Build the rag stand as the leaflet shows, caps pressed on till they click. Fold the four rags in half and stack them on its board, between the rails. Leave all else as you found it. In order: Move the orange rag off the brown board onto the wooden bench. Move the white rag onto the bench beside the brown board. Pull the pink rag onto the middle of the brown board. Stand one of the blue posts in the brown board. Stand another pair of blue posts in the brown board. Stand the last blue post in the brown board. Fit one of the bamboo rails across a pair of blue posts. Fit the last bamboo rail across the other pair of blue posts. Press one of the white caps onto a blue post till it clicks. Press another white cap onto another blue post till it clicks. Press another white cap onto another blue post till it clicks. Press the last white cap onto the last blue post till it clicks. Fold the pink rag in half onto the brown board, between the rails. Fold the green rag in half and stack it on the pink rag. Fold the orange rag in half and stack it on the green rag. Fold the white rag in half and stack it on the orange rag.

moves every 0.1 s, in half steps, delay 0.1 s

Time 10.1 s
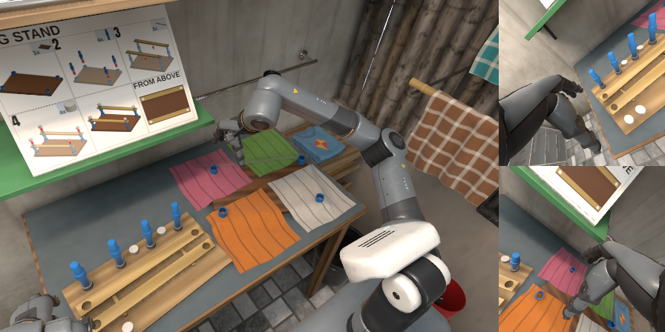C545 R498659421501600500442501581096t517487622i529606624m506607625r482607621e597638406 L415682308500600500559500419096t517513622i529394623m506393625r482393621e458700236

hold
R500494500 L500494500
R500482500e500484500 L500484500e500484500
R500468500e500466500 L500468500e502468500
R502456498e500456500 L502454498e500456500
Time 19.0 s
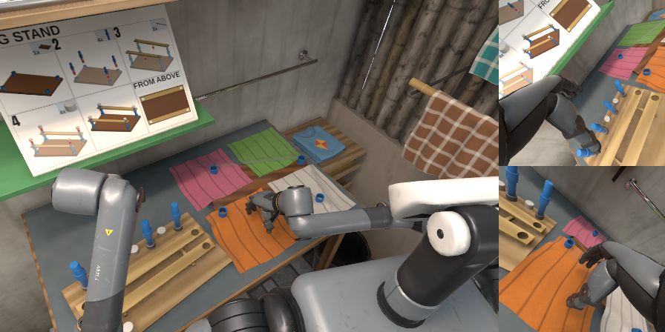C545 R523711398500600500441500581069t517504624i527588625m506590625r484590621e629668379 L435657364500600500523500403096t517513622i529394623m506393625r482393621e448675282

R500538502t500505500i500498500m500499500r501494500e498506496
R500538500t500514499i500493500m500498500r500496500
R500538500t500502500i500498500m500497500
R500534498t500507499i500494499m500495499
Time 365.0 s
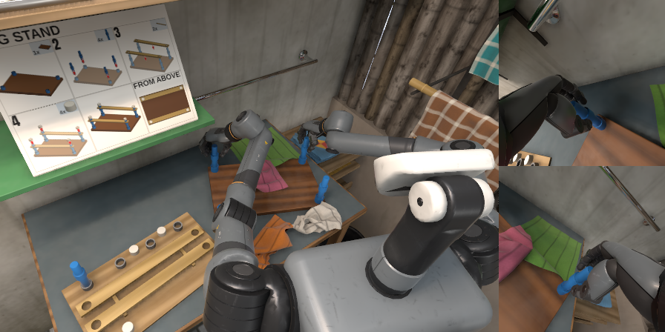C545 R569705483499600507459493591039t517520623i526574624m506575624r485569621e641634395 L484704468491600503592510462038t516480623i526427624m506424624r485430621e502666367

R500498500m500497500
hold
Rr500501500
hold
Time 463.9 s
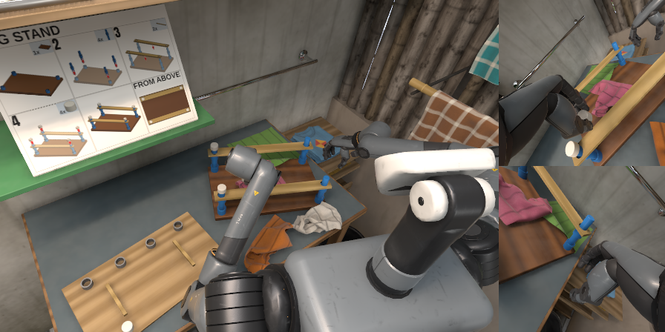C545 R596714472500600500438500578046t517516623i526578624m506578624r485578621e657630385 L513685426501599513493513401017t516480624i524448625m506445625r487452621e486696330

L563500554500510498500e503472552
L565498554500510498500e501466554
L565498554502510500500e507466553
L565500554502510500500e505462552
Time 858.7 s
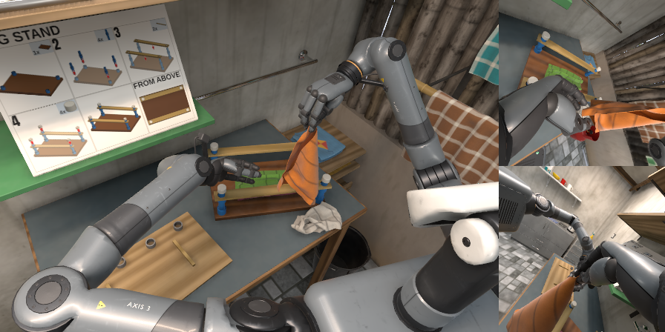C545 R548624410471593478421464450000t514546624i524553625m506554627r487548621e628645388 L515659401598521497509444418026t516475624i525432625m506432625r485431621e439625297

R498498500524502503500 L508488499512502505500
R500500500524502501500 L506488498512502505500
R500500500524500501500 L508488497512500505500
R500500500524500501500 L508488497512500505500
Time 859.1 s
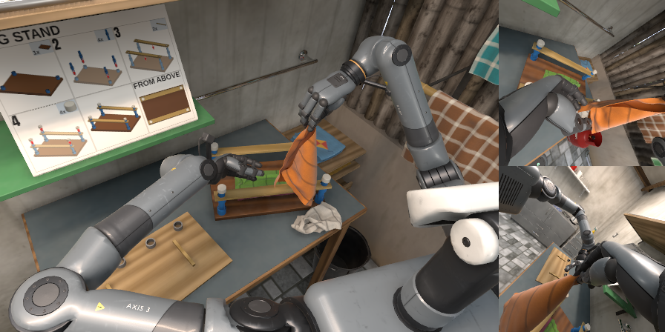C545 R548624411469595496421472445000t514547623i524553625m506554627r487548621e630645388 L516656401597525498510452413026t516475624i525432625m506432625r485431621e439623296

R500500500526500502500 L508488499510500507500
R500500500526500502500 L508488499510502507500
R500500500524502503500 L506490498512502505500
R500500500522502503500 L506490498510500505500
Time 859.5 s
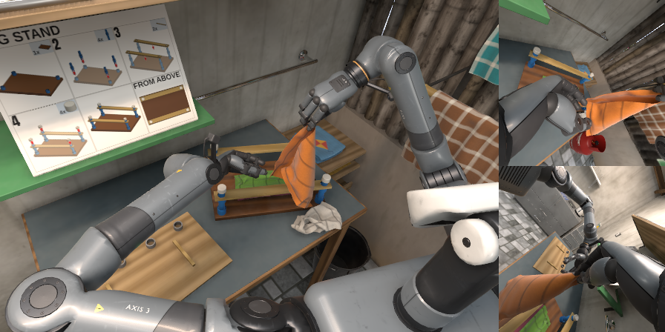C545 R548624412468594514422482441000t514547623i524553625m506554627r487548621e632645388 L518654401596529499512459409026t516475624i525432625m506432625r485431621e439622295

R500500500520500501500 L506492498508500504500
R500500498514500501500 L504494498508500502500
R498500498510500501500 L504496498506500502500
hold
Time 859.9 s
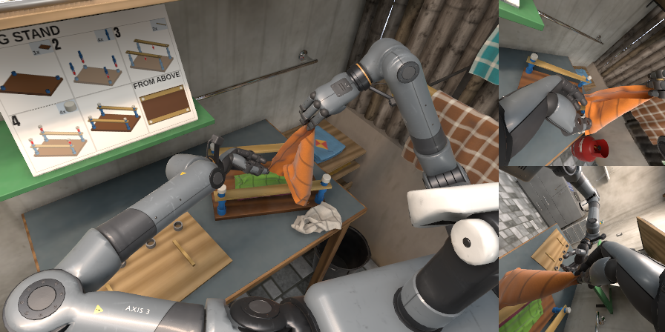C545 R547624412466591526422488439000t514547623i524553625m506554627r487548621e634646387 L519653401595532501513466407026t516475624i525432625m506432625r485431621e439621295

R500500500
hold
hold
hold
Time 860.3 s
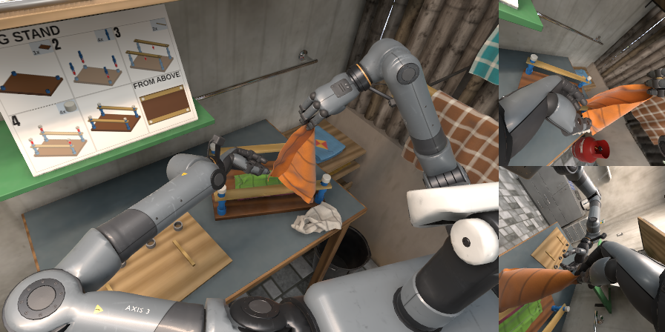C545 R547624412466590527422489439000t514547623i524553625m506554627r487548621e634646387 L519652401595532501513466407026t516475624i525432625m506432625r485431621e439621294

hold
R500500500
hold
hold
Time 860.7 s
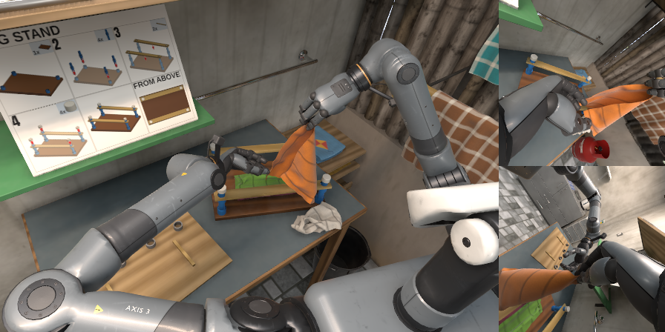C545 R547624412466590527422489439000t514547623i524553625m506554627r487548621e634646387 L519652401595532501513466407026t516475624i525432625m506432625r485431621e439621294

hold
L500498500
hold
hold
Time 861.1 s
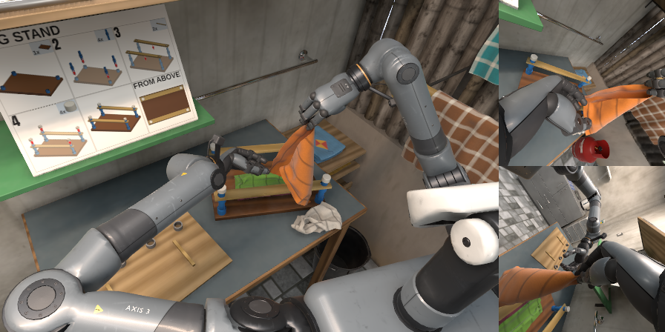C545 R547624412466590527422489439000t514547623i524553625m506554627r487548621e634646387 L519652401595532501513466407026t516475624i525432625m506432625r485431621e439621294

hold
hold
hold
hold
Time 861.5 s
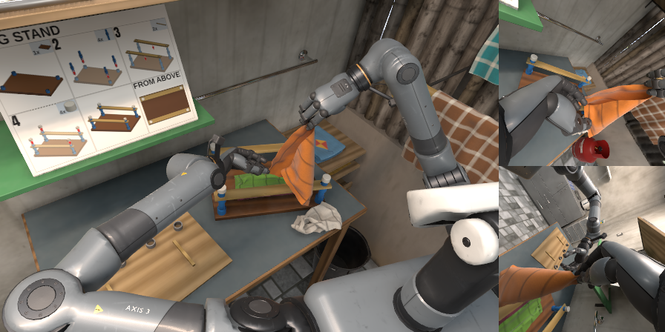C545 R547624412466590527422489439000t514547623i524553625m506554627r487548621e634646387 L519652401595532501513466407026t516475624i525432625m506432625r485431621e439621294

hold
hold
hold
hold
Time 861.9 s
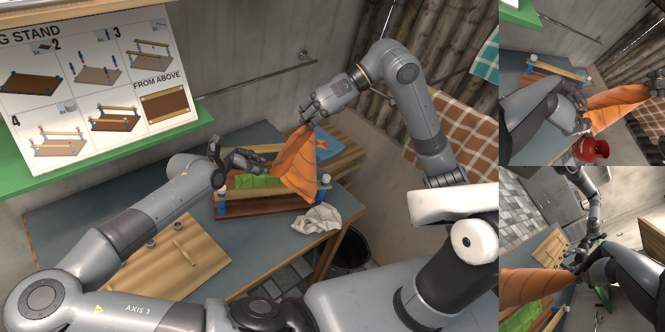C545 R547624412466590527422489439000t514547623i524553625m506554627r487548621e634646387 L519652401595532501513466407026t516475624i525432625m506432625r485431621e439621294

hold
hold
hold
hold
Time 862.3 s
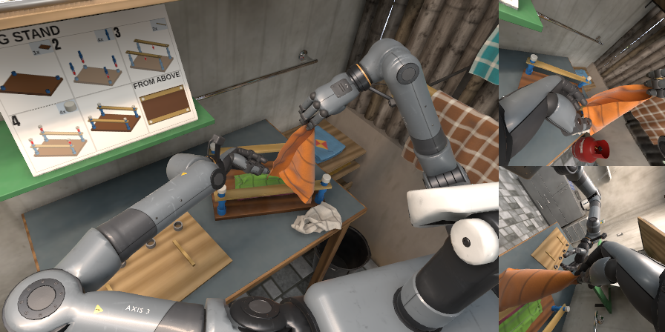C545 R547624412466590527422489439000t514547623i524553625m506554627r487548621e634646387 L519652401595532501513466407026t516475624i525432625m506432625r485431621e439621294

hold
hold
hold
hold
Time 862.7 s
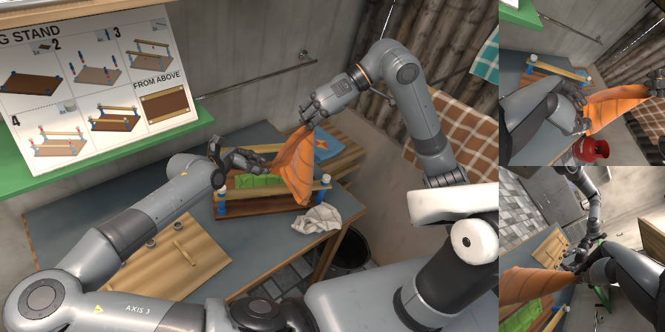C545 R547624412466590527422489439000t514547623i524553625m506554627r487548621e634646387 L519652401595532501513466407026t516475624i525432625m506432625r485431621e439621294

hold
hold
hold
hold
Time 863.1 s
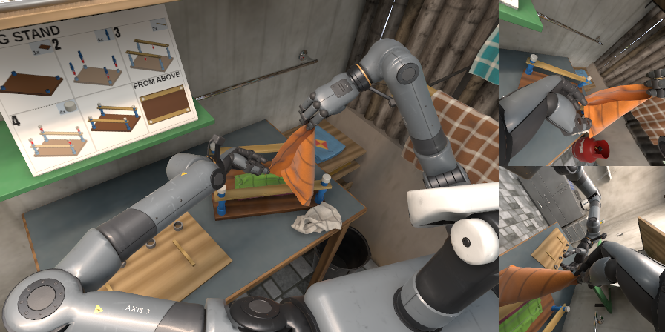C545 R547624412466590527422489439000t514547623i524553625m506554627r487548621e634646387 L519652401595532501513466407026t516475624i525432625m506432625r485431621e439621294

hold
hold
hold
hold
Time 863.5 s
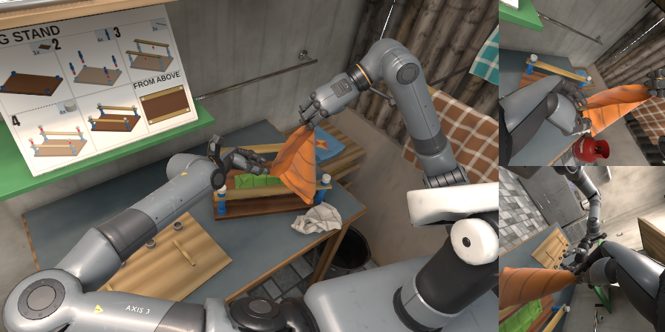C545 R547624412466590527422489439000t514547623i524553625m506554627r487548621e634646387 L519652401595532501513466407026t516475624i525432625m506432625r485431621e439621294

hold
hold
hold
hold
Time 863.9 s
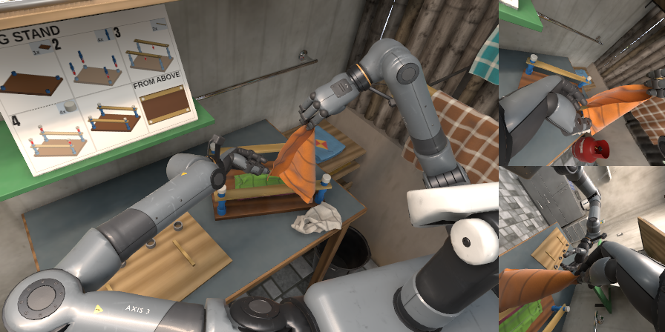C545 R547624412466590527422489439000t514547623i524553625m506554627r487548621e634646387 L519652401595532501513466407026t516475624i525432625m506432625r485431621e439621294

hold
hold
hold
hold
